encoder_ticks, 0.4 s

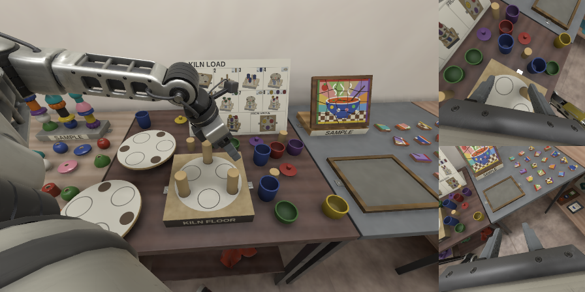R joints 148 105 -115 129 -88 83 12, 371 -367 292, 61 19 -77, 30 -95 0, 44. L joints 107 70 -111 128 -98 55 23, 418 203 155, 37 -31 -87, -61 -79 2, 71. Torso joints 373. Base. Head 32 42. Camera 111 44 472, 63 39 -68, 53 -85 0
3730,3237,741,3519,1050,2995,2181,44,3266,2842,785,3499,933,2673,2305,71,373,0,0,2048,2410,2531

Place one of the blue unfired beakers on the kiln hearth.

3731,3236,742,3518,1052,2996,2182,44,3212,2586,795,3279,893,2715,2538,71,372,0,0,2048,2410,2530
